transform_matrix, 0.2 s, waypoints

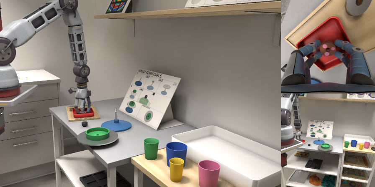R 518 299 26, 0 0 -100, 30 95 0, 35, tips 19 -26 146, 18 25 146, -18 25 146, -18 -25 146. Base. Camera 779 -1285 523, 5 97 -24, 100 -5 1
matrix: -0.953 0.303 0.000 0.518 0.303 0.953 0.005 0.299 0.001 0.005 -1.000 0.026; gripper: 0.035; thumb: 0.019 -0.026 0.146; index: 0.018 0.025 0.146; middle: -0.018 0.025 0.146; ring: -0.018 -0.025 0.146
base: 0.000 0.000 0.000

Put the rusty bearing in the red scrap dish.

matrix: -0.956 0.295 -0.001 0.517 0.295 0.956 0.005 0.299 0.002 0.004 -1.000 0.044; gripper: 0.049; thumb: 0.018 -0.032 0.147; index: 0.018 0.032 0.147; middle: -0.018 0.032 0.147; ring: -0.018 -0.032 0.147
